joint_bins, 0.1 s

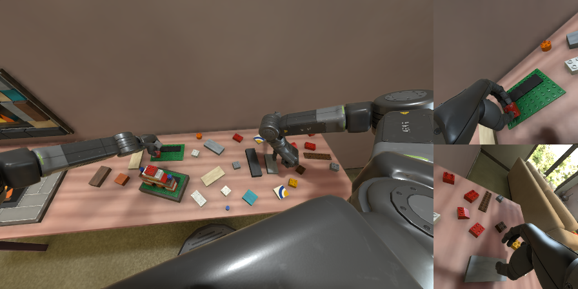R joints 76 65 -112 108 -108 96 1, 286 -416 62, 0 1 -100, -66 -75 0, 42, tips 15 18 124, 24 76 125, 6 76 125, -10 41 66, -22 39 59. L joints 81 28 -118 82 45 -33 67, 545 109 42, -2 0 -100, -94 35 2, 14, tips 16 -31 124, 24 -59 124, 7 -60 125, -10 -43 56, -22 -42 51. Torso joints 381. Base. Head -20 54. Camera 61 -27 663, 55 -20 -81, -34 -94 0

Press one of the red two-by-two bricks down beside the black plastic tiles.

126 136 129 123 132 125 129 113 128 128 128 128 128 128 128 128 128 128 128 128 128 128 128 128 128 128 128 128 128 128 0 128 128 128 128 128 128 128 128 128 128 128 128 128 128 128 128 128 128 128 128 128
